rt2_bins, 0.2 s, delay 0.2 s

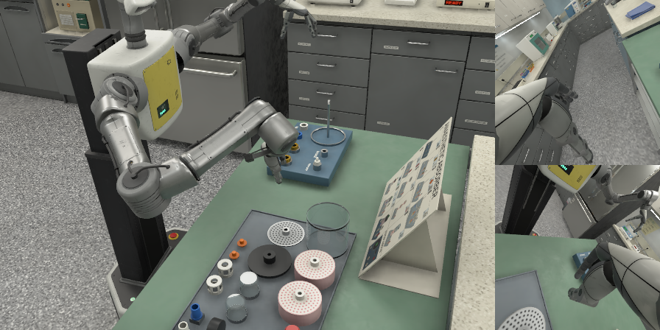R 562 -222 147, 12 10 -99, -51 86 3, 11, tips 15 31 134, 16 70 135, 7 47 80, -11 43 71. L 443 539 275, 0 -1 -100, -93 -36 1, 104, tips 9 10 133, 25 -112 135, 7 -113 135, -11 -113 131. Base. Camera 888 -1304 954, -29 77 -56, 95 31 -7

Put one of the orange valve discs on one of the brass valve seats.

0 115 94 128 129 130 128 228 128 128 128 128 128 128 128 128 128 128 128 128 128 128 128 128 128 128 0 128 128 128 128 128 128 128 128 128 128 128 128 128 128 128
